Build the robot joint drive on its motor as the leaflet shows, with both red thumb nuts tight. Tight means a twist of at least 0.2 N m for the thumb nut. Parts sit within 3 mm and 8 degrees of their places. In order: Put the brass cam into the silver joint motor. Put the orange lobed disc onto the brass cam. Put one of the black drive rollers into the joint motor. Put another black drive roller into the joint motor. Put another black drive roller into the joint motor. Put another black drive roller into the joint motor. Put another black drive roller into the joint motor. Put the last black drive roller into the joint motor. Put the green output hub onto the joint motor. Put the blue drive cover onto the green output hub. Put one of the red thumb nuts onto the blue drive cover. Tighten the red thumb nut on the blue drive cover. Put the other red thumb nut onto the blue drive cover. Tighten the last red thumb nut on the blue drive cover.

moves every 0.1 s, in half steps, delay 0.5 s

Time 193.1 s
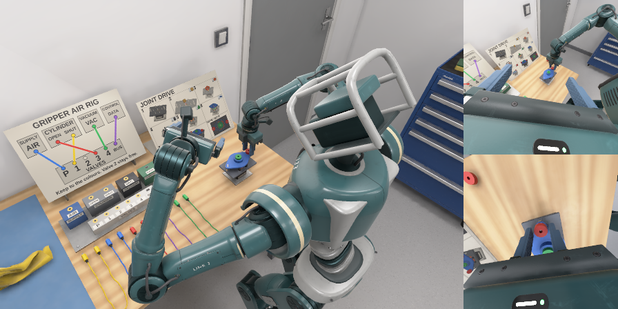C545 R523729480500600500568500427032e592647496 L484634403517543589594521472110e456677323

R500500500498390501500
R500500500498390501500e501504502
R500500500500390500500
R500500500500390500500
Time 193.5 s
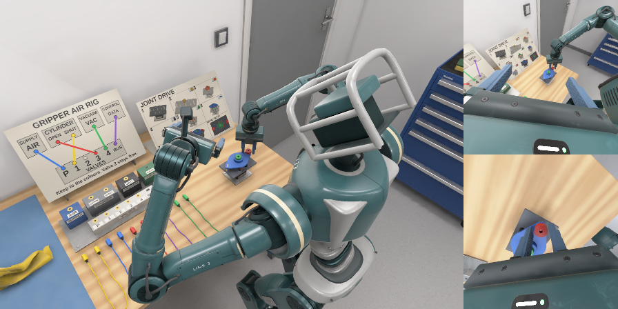C545 R523729480500600500600500490032e593649496 L484634403517543589594521472110e456677323

R500500500500390500500
R500500500500392500500
R500500500500392500500e500502500
R500500500499390498500
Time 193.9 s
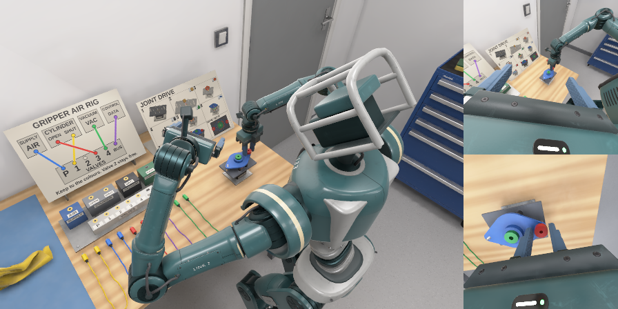C545 R524729480500600500567500575032e593651497 L484634403517543589594521472110e456677323

R500500500497390500500
R500500500498390501500
R500500500500390500500
R499500498500390500500e500500500
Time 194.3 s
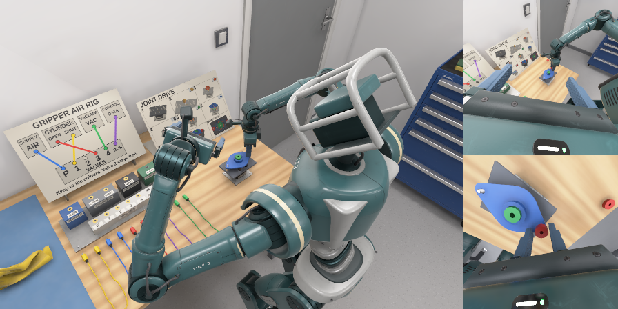C545 R524729480500600500490500599032e594653497 L484634403517543589594521472110e456677324

R500502500499390498500
R500500500499390498500
R500500500498390501500
R500500500498390501500
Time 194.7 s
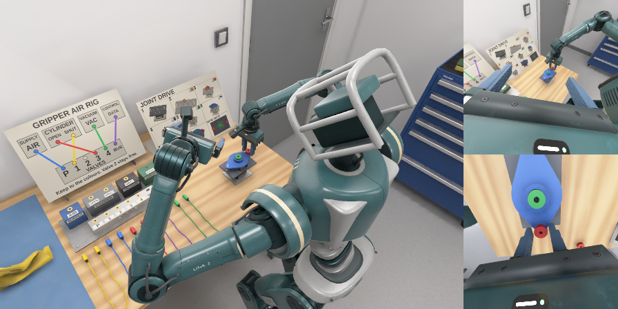C545 R524729480500600500426500567032e594655497 L484634403517543589594521472110e456677323

R500500500500390500500e500500500
R500500500500390500500
R500500500500392500500
R500500500500392500500
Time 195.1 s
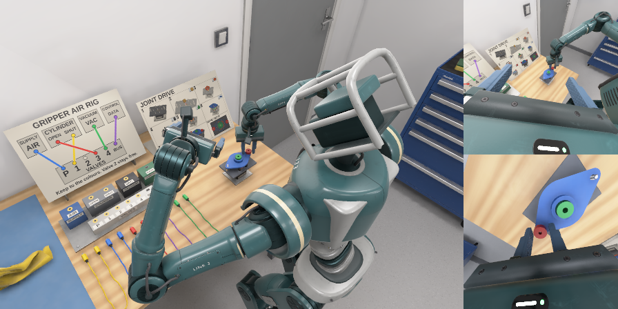C545 R523729480500600500402500479032e594656497 L484634403517543589594521472110e456677323

R500500500499406498468
R500500500500480500500
R500500500500562500500e496492498
R500500497500598500500
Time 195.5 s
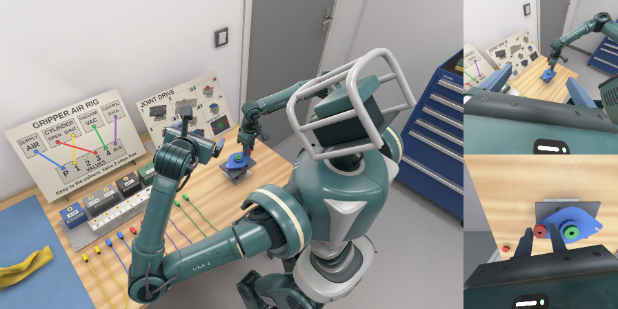C545 R523729480500600500441500419032e595656498 L484634403517543589594521472110e456677323

R500500497500606500500
R500500497500606500500
R500500497500606500500
R500500497502606499500e499490498
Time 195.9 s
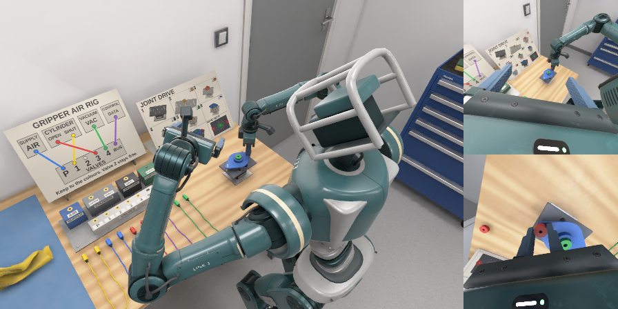C545 R523729481500600500484500401025e595658498 L484634403517543589594521472110e456677323

R499500496502608499500
R499500496502606499500
R499500496500606500500
R499500496500606500500
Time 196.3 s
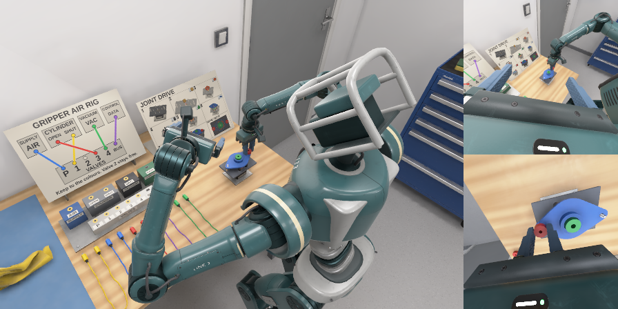C545 R524729481500600500418500442024e595656498 L484634403517543589594521472110e456677324

R499500496500606500500e499490498
R497500497500606500500
R497500497501606502500
R497498497501606502500
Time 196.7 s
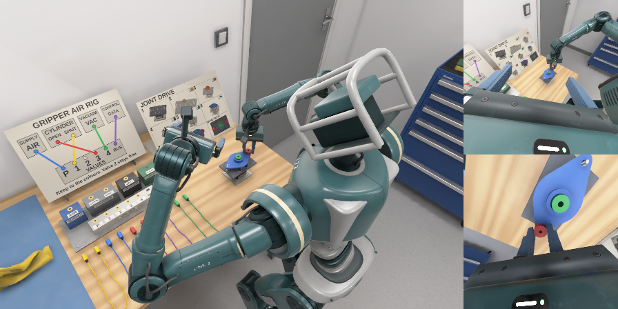C545 R524729481500600500402500519024e594655497 L484634403517543589594521472110e456677323

R497498497501606502500
R497498497501606502500e495488497
R496498498501606502500
R496498498503608500500
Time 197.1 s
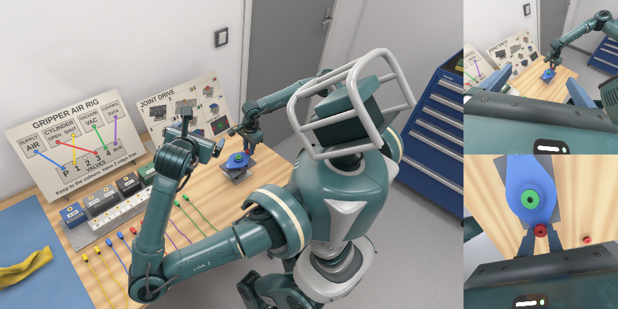C545 R524729481500600500437500578024e594654497 L484634403516543589594521472110e456677323

R497498500503606500500
R497498500503606500500
R497498500503600500500e495490497
R497498500500562500500
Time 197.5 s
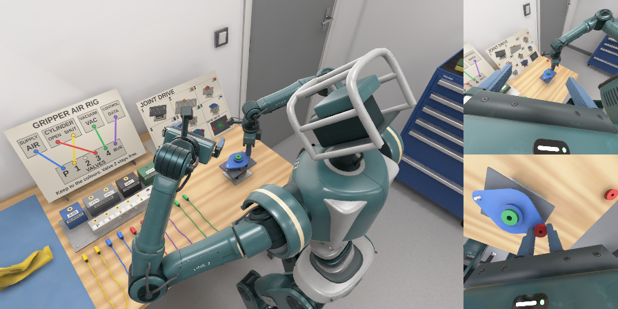C545 R524729480500600500522500598024e594653497 L484634403517543589594521472110e456677323

R497498500500522500500
hold
hold
R497498500500538500500
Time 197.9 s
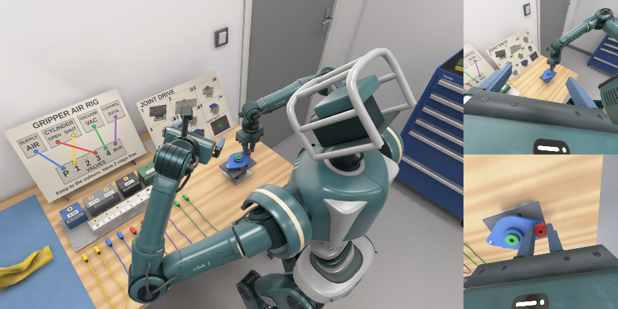C545 R524729480500600500585500552024e594652497 L484634403517543589594521472110e456677323

R497498500501576502500
R498498501503590500500e493486495
R498498501502592499500
R498498501500594500500
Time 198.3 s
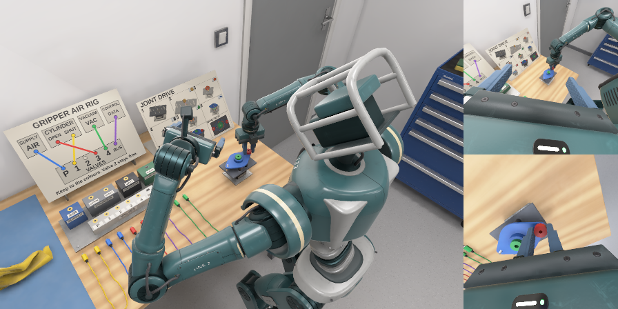C545 R524729480500600500593500536024e593651497 L484634403516543589594521472110e456677323

R498498501500588500500
R500498500500556500500
hold
R500498500500504500500
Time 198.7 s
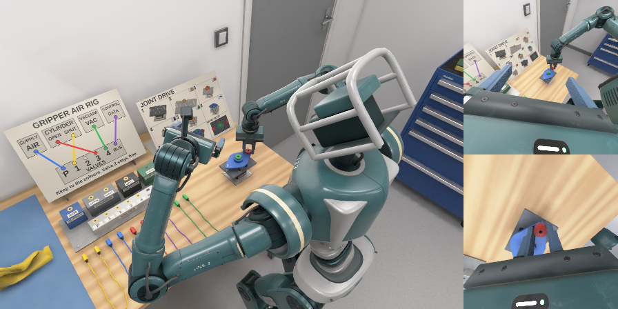C545 R524729480500600500599500484024e593650496 L484634403517543589594521472110e456677323

hold
R500498500500508500500
R500498500502544499500
R500498500502576499500
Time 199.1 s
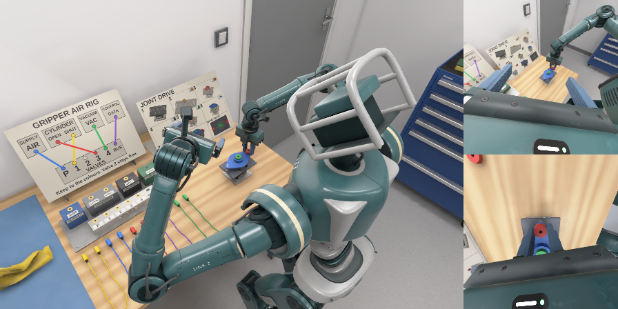C545 R524729480500600500579500438025e592648496 L484634403517543589594521472110e456677323

R500498500500560500500
hold
hold
hold
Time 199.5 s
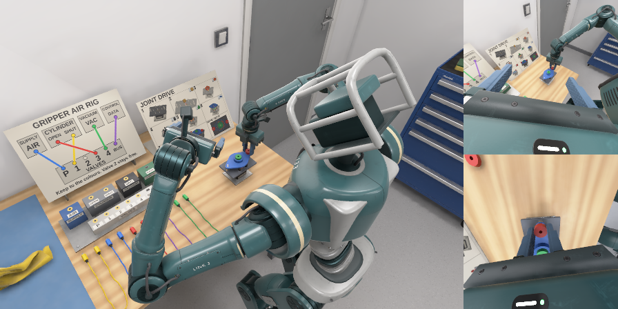C545 R524729480500600500574500433025e593648496 L484634403517543589594521472110e456677323

R500500500500502500510
R500500500500502500509
hold
hold
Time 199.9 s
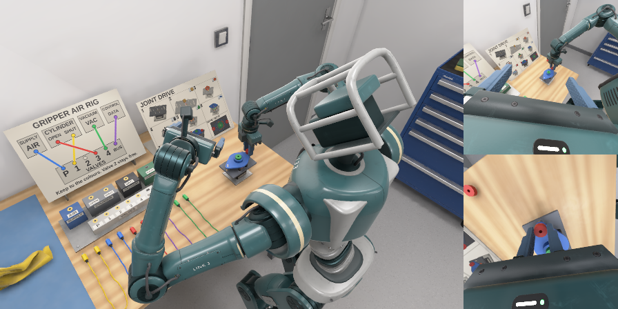C545 R523729480500600500549500413025e592647496 L484634403517543589594521472110e456677323

hold
hold
hold
hold
R500502500
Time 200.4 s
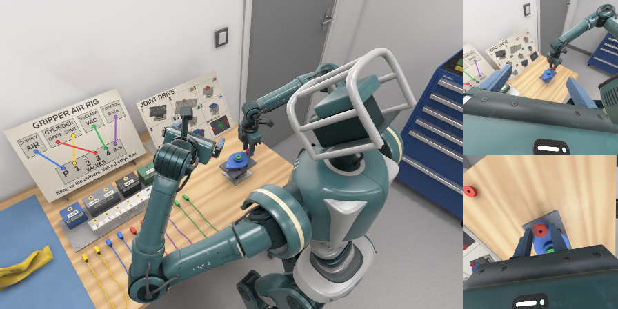C545 R523729480500600500548500412034e592647496 L484634403517543589594521472110e456677323

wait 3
R500500500500454500500e499496498
R500500500500410500500
R500500500500396500500
R500500500500394500500
R500500500500392500500
R500500500499394498500
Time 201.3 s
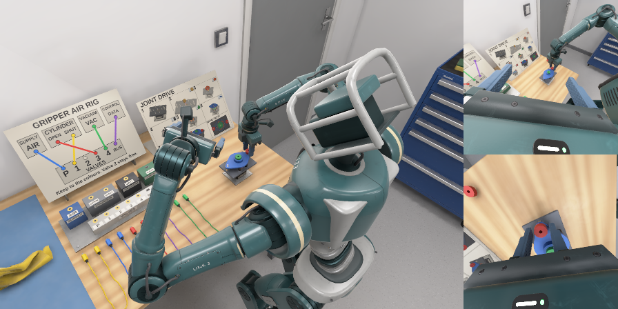C545 R523729480500600500548500412034e592648496 L484634403517543589594521472110e456677323

R500500500499394498500
R500500500498394501500
R502500499498394501500e500500500
R500496500500400500500
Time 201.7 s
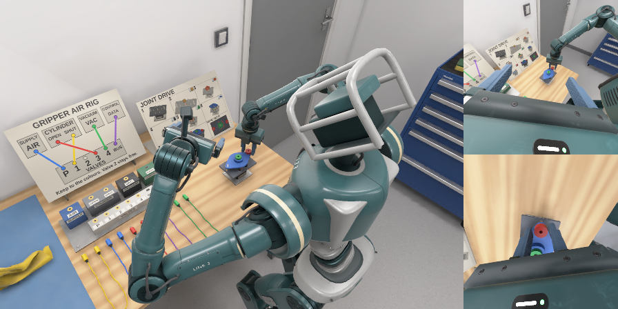C545 R523729480500600500591500458034e593649496 L484634403517543589594521472110e456677323

R497476500500438500500
R498458504500476500500
R503464524500482500500
R504482547500472500508
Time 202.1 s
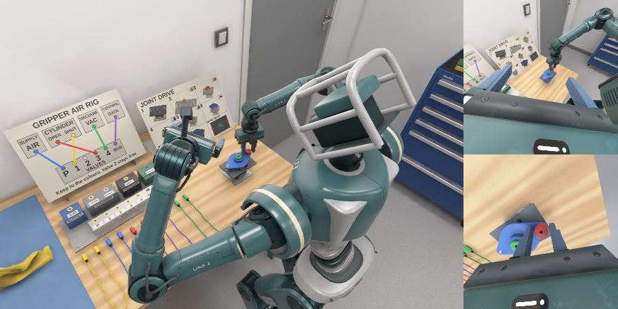C545 R523729480500600500589500546034e593652497 L484634403517543589594521472110e456677323

R503498558500464500500
R503510558500462500500
R504520560500462500500
R504526560500464500500
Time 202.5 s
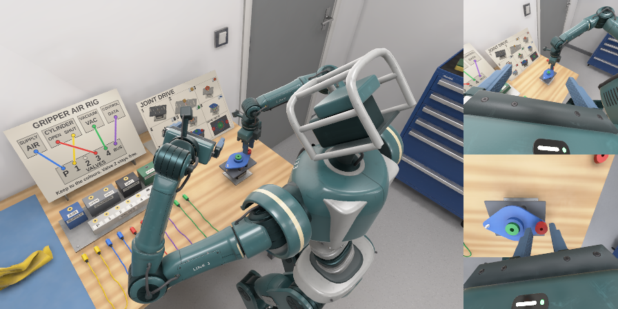C545 R523724481500600500557500582034e594649497 L484634403517543589594521472110e456677323

R503530558500464500500
R503532558500462500500
R503532558500462500500
R503532558501462502500
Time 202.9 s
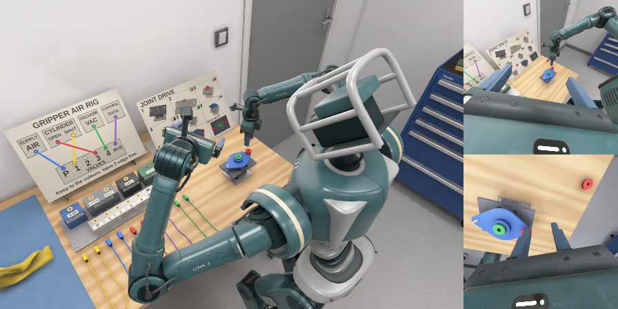C545 R524722490500600500538500593042e597651498 L484634403517543589594521472110e456677323

R503532558501462502500
R501532560500462500500
R503534558500462500500
R503536556503464500500
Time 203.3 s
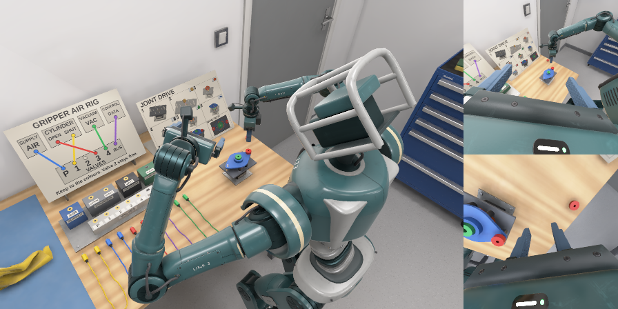C545 R525729505500600500507500600042e598656498 L484634403517543589594521472110e456677323

R501538541503474500500
R500536524500484500500
R501522510500492500500
R500506503
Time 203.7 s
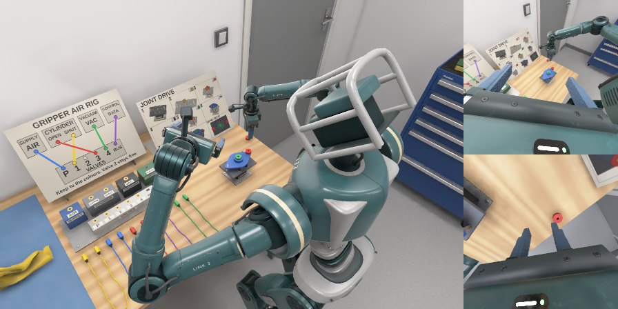C545 R526736518500600499478501598042e596662498 L484634403516543589594521472110e456677323

hold
hold
R499516498
R496530498
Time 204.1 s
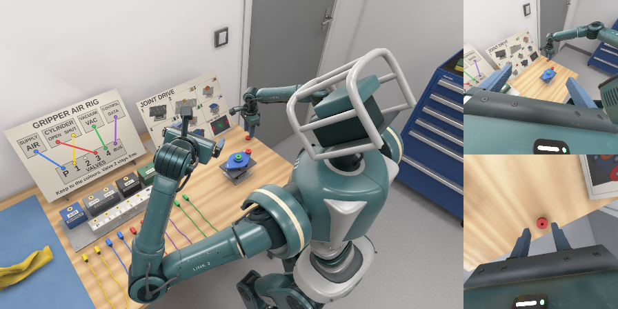C545 R527745527500600500459500591042e592668497 L484634403516543589594521472110e456677323

R499534498
R500528500
R500516500
hold
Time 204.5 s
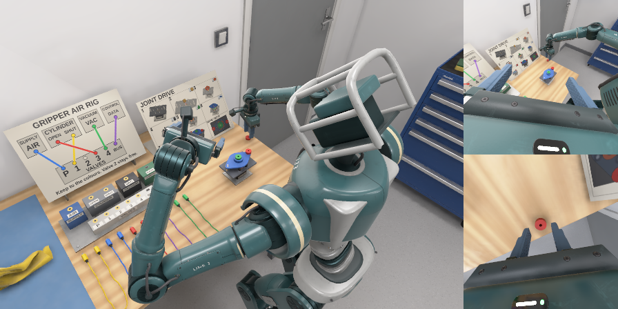C545 R527746528500600500458500591042e592669497 L484634403516543589594521472110e456677323

hold
R500500500500500500460
R500500500500500500460
R500500500500500500461
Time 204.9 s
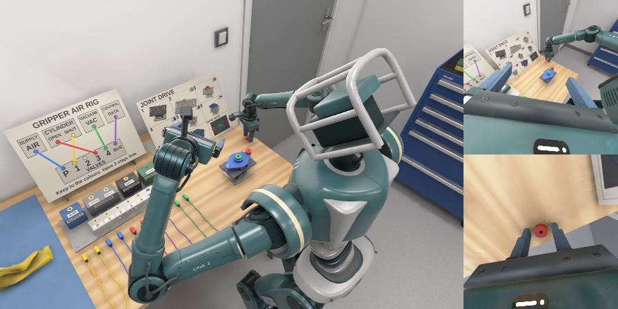C545 R526752527500600500458500591042e590673496 L484634403517543589594521472110e456677323

hold
hold
hold
hold
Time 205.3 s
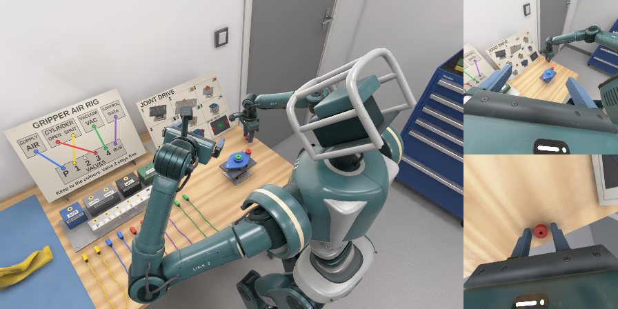C545 R527753527500600500458500591035e590673496 L484634403517543589594521472110e456677323

hold
R496482490500498500500
R492464475500494500500
R482452452500486500500
R475450429500478500500
R472448419500476500500e494456502
R472448419499476498500e489460496
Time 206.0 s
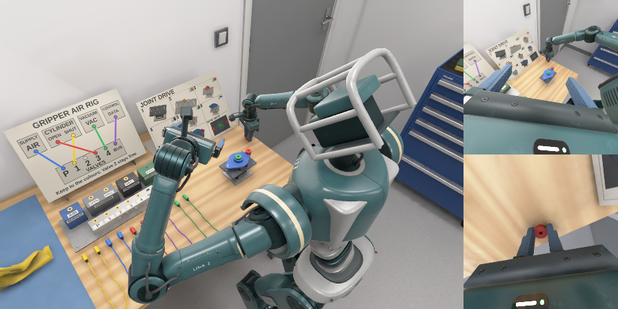C545 R527753527500600500458500591025e590673496 L484634403517543589594521472110e456677323

R470448417497476500500
R470448417497474500500
R470448417499474498500
R470452417500476500500
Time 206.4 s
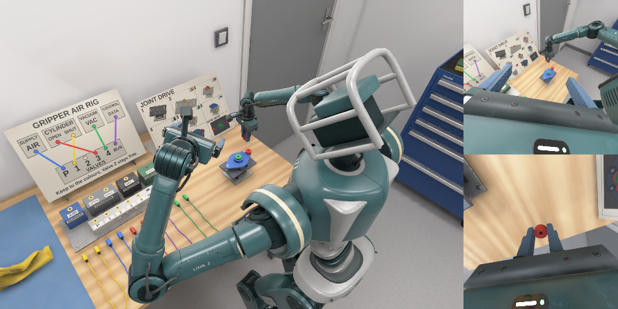C545 R522742515500600501447499585025e592666497 L484634403517543589594521472110e456677323

R469456416500476500500
R469464413499474498500
R465484408497472500500
R467500407498472501500
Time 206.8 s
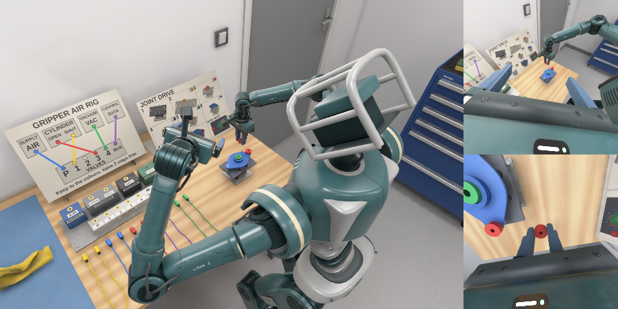C545 R516731499500600500434500575025e589659496 L484634403517543589594521472110e456677323

R470510417500474500500
R476512433500480500500
R486516462500490500500
R497516487e493504495
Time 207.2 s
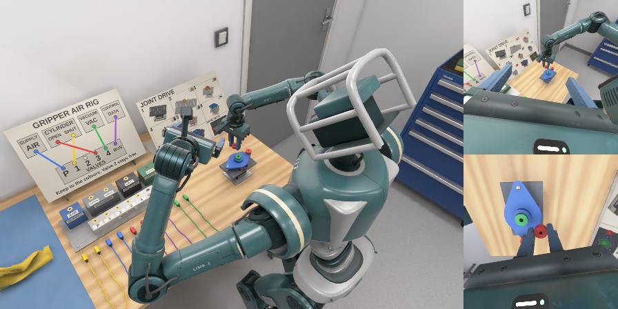C545 R508721478500600500419500558025e582653492 L484634403517543589594521472110e456677323

R500510500e499496498
Re500500500
hold
R501500502
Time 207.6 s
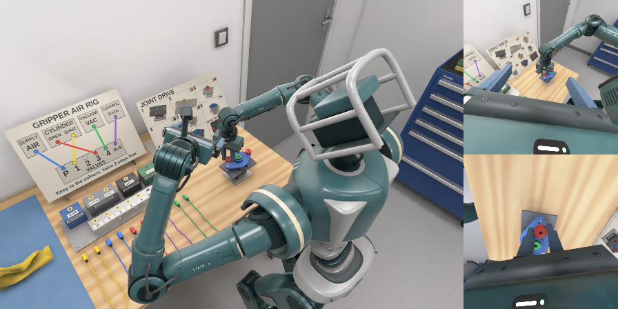C545 R502723461500600500410500543025e572654487 L484634403517543589594521472110e456677323

hold
hold
R500508500
R503516500
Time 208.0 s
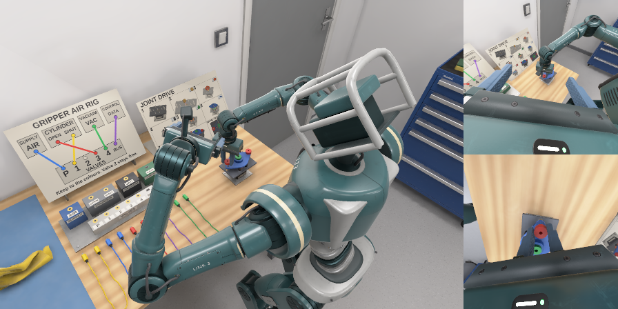C545 R502725461500600500410500543025e571655486 L484634403517543589594521472110e456677323

R503518500
R500514500
R500510500
R501506502500498500500
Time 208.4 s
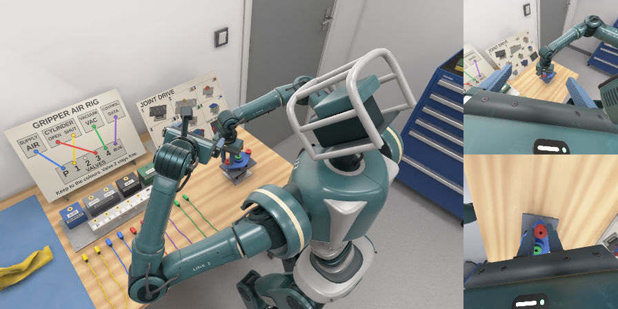C545 R502725461500600500410500543025e571655486 L484634403517543589594521472110e456677323

hold
hold
R501506502500546500500
R501506502500590500500
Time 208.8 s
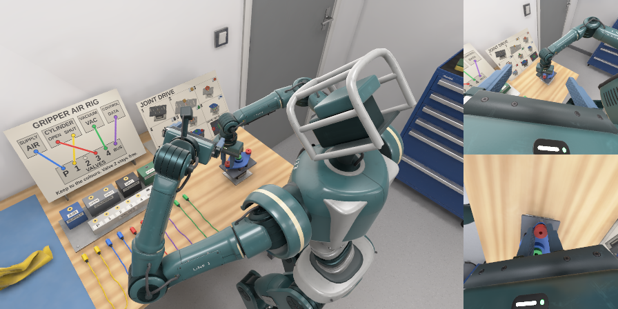C545 R502728461500600500410500543025e571657486 L484634403516543589594521472110e456677323

R501506502500606500500e497488497
R501506502500608500500
R501506502500608500500
R501506502502608499500
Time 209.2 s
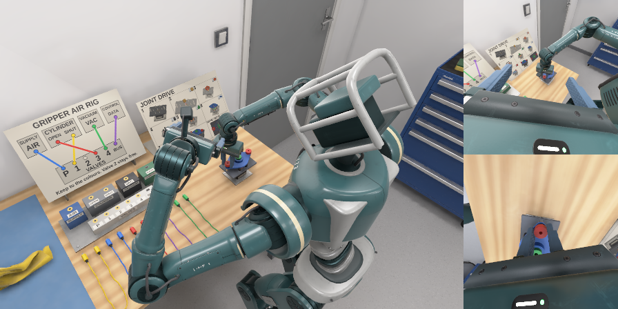C545 R502728461500600500409500543025e571657486 L484634403516543589594521472110e456677323

R501506502503606500500
R501506502501606502500
R501506502500608500500
R501504502502608499500
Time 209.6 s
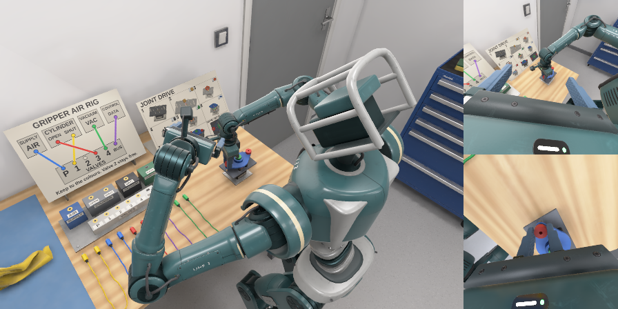C545 R502728461500600500471500596025e571655486 L484634403516543589594521472110e456677323

R501504502502608499500
R501504502500608500500
R500504500500608500500e495488494
R500504500502608499500
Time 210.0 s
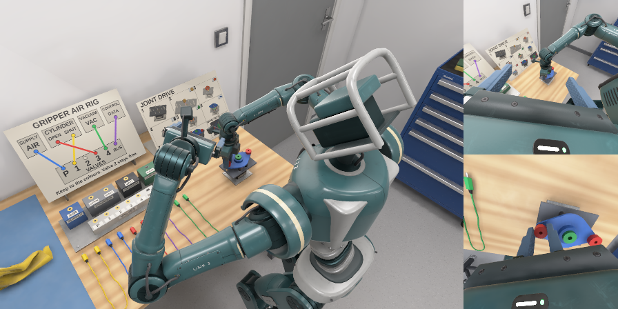C545 R502728461499600500539500592025e570653485 L484634403517543589594521472110e456677323

R500504500500608500500
R500504500500608500500
R500504500500608500500
R500504500500600500500
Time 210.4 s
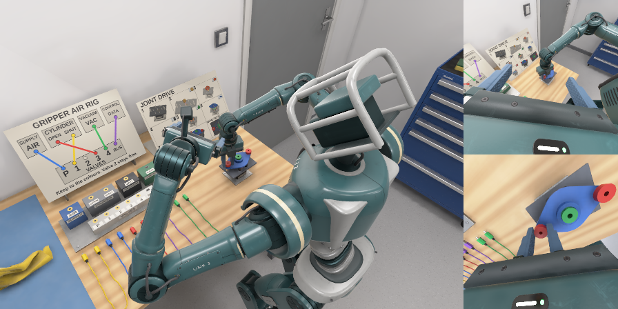C545 R502728461500600500597500525025e570652485 L484634403517543589594521472110e456677323

R498504501502564499500
hold
hold
hold
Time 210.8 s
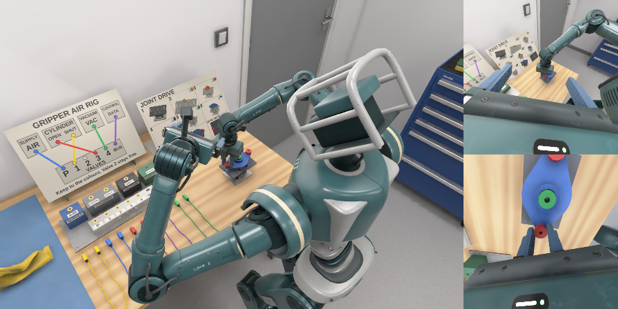C545 R502728461500600500585500447025e569649484 L484634403517543589594521472110e456677323

R498504501500454500510
R498504501500408500507
R500504500500392500500
R500504500500390500500e501512504
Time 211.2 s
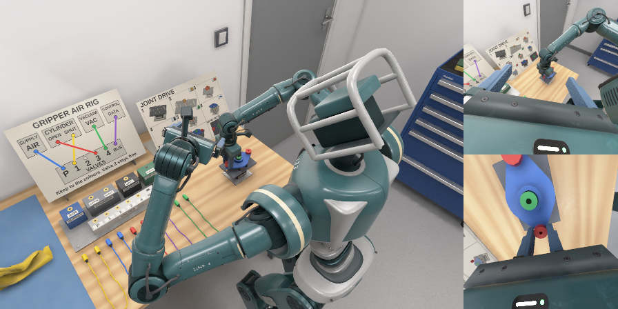C545 R502728461500600500559500419025e569647483 L484634403516543589594521472110e456677323

R500504500499390498500
R500504500499390498500
R500504500500390500500
R500500500500390500500
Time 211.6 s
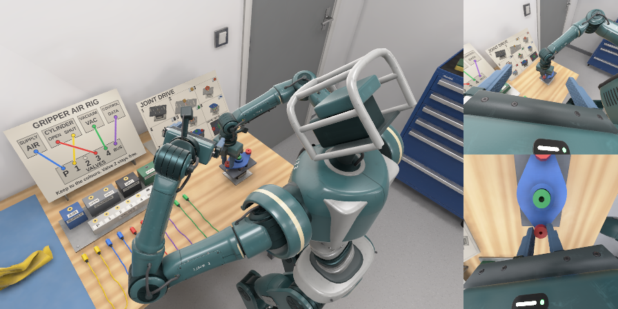C545 R502728461500600500588500452025e569648483 L484634403516543589594521472110e456677323

R500500500499392498500
R500500500499392498500
R500500500498390501500e503504503
R500500500498390501500
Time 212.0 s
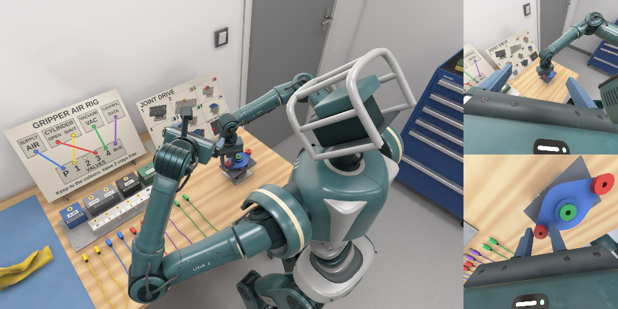C545 R502729461500600500597500523032e570651485 L484634403517543589594521472110e456677323

R500500500500392500500
R500500500500392500500
R500500500500390500500
R499500498500390500500
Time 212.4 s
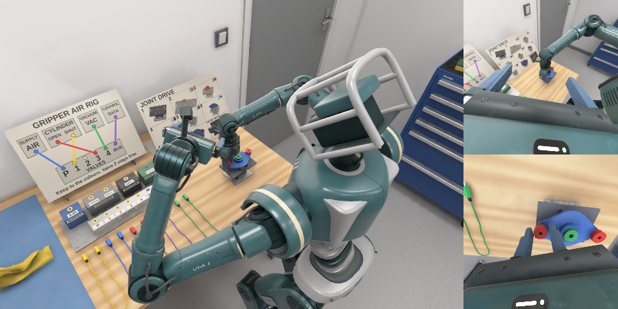C545 R502729461501600500549500587032e570654485 L484634403517543589594521472110e456677323

R499500498499392498500
R500500500499392498500
R500500500500390500500
R500500500500390500500
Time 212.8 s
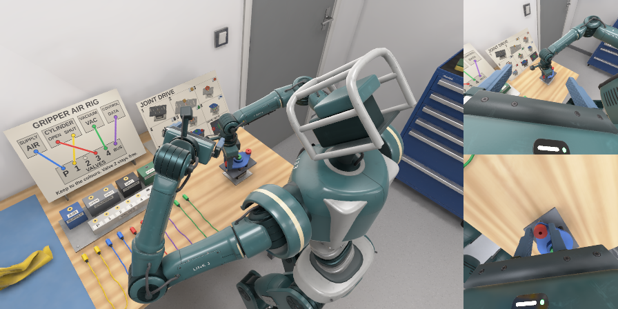C545 R502729461500600500469500595032e571655486 L484634403516543589594521472110e456677323

R500502500499392498500e499498498
R500502500499392498500
R500500500500390500500
R500500500500390500500
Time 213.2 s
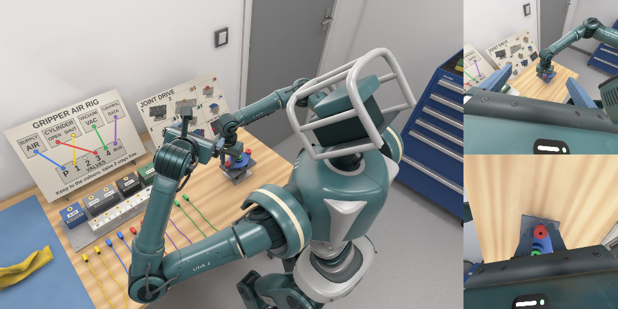C545 R502729461500600500405500531032e571658486 L484634403517543589594521472110e456677323

R502500499500392500500
R500500500499392498500
R500500500499390498500
R500500500500406500468
